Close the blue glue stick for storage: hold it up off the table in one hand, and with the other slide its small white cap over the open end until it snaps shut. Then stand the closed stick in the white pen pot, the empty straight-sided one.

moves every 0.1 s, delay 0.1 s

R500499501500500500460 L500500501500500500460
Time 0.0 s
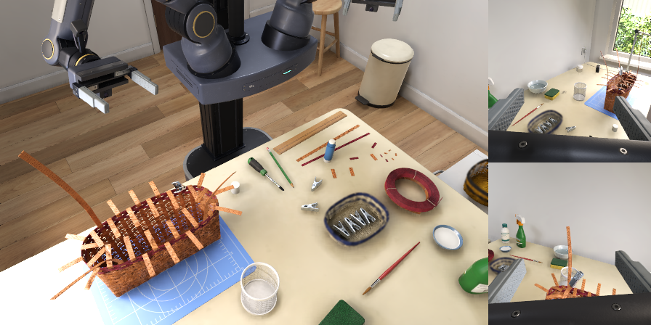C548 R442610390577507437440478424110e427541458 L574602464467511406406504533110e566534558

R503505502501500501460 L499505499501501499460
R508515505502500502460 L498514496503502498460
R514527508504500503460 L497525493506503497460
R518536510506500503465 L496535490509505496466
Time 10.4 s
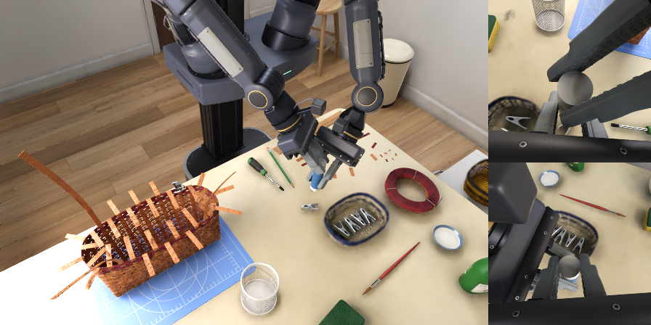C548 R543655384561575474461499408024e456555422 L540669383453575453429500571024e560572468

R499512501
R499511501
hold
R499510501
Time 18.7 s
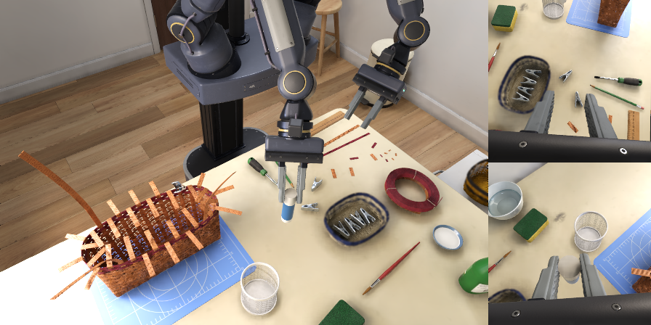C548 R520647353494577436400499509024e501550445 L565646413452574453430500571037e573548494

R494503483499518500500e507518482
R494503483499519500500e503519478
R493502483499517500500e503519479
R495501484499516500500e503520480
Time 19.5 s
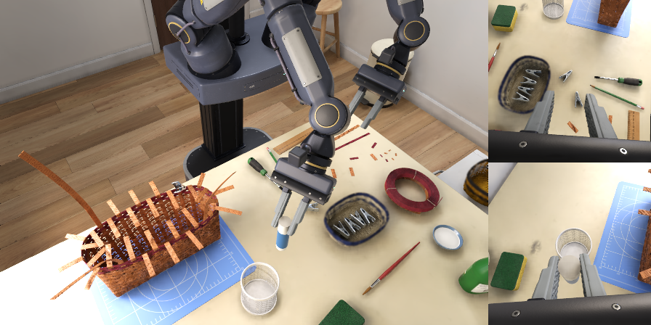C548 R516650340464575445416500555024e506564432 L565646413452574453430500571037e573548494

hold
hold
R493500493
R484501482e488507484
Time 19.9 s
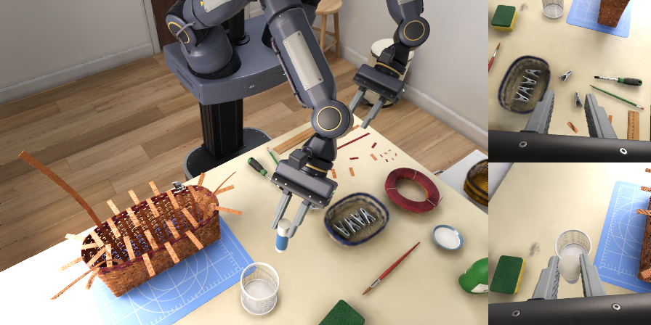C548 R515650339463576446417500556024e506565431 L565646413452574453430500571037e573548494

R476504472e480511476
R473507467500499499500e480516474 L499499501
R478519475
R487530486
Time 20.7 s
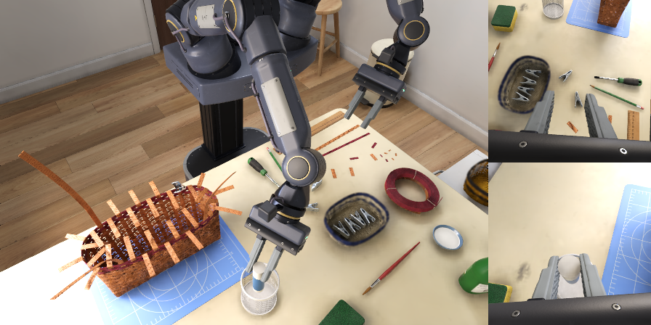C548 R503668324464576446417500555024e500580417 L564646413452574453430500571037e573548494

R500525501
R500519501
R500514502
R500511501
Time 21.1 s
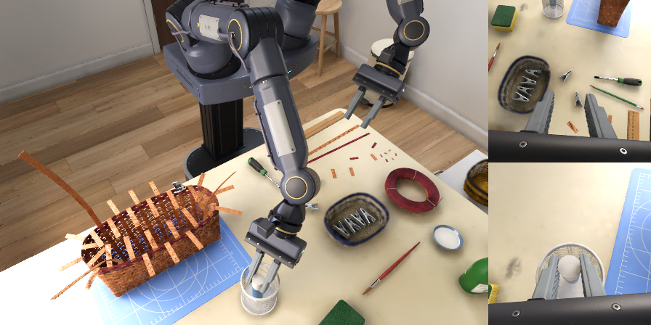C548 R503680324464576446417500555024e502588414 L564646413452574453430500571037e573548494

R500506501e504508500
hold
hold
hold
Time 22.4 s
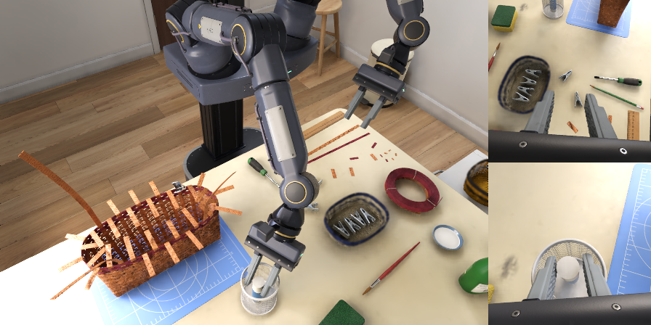C548 R503682324464576446417500555031e503590415 L564646413452574453430500571037e573548494

R501470504
R504466507500500500529
R507464512
R510462516
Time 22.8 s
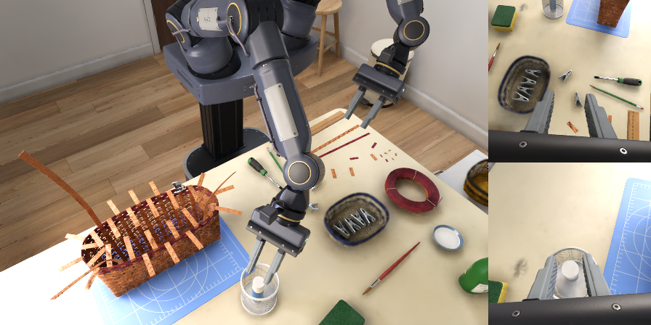C548 R505669326464576446417500555031e502581417 L564646413452574453430500571037e573548494

R512460519e502473518
R512464518e502476517
R509474514e500484512
R505485509e500492506
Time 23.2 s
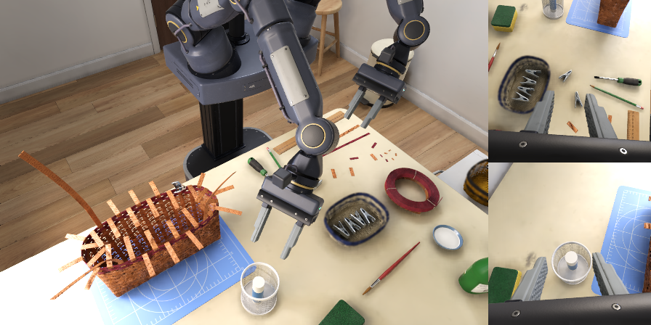C548 R509653333464576445417500555060e502568425 L565645413452574453430500571037e573548494

Re500498502
R500498501
hold
hold
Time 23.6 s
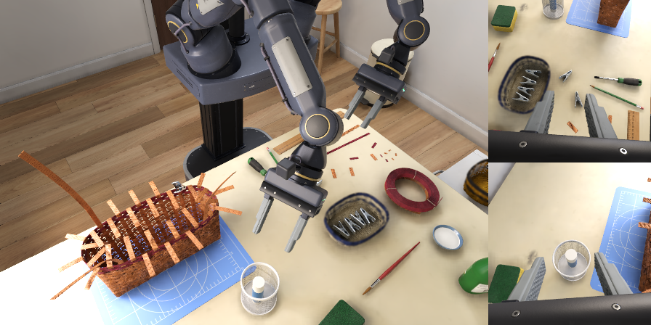C548 R510651334464576446417500555060e501566427 L564646413452574453430500571037e573548494

hold
hold
R499499501
hold
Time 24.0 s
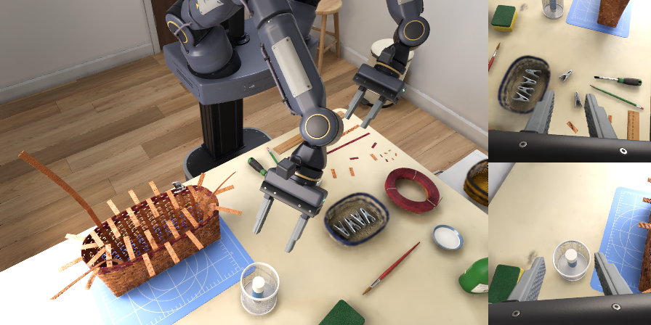C548 R510651334464576446417500555060e501566427 L564646413452574453430500571037e573548494

hold
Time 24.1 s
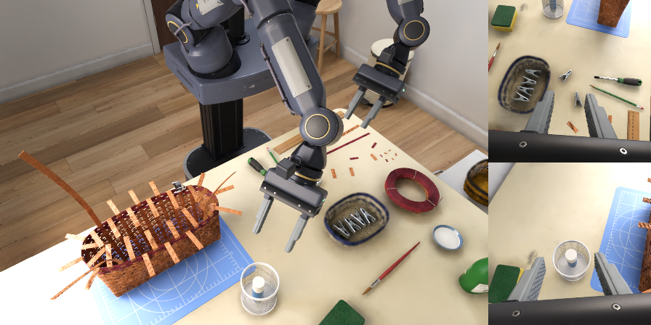C548 R510651334464576446417500555060e501566427 L564646413452574453430500571037e573548494

hold
hold
hold
hold
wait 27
done
